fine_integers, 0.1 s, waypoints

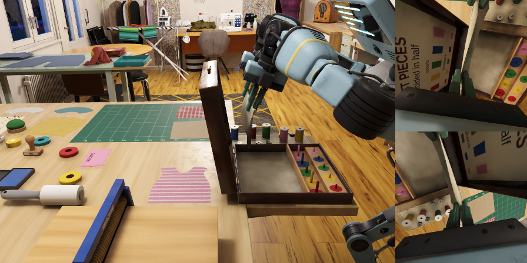R 584 -50 211, 35 -2 -94, 94 0 35, 7. L 579 83 210, 34 -1 -94, -94 0 -34, 6. Base. Camera 652 976 523, 9 -91 -40, -100 -8 -3
58410,-5018,21088,20222,20230,3443,671,57900,8289,20957,-20359,20424,-3667,617,0,0,0

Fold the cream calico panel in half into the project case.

58455,-5050,21062,20349,20299,3349,668,57902,8316,20915,-20387,20528,-3549,622,307,3245,0
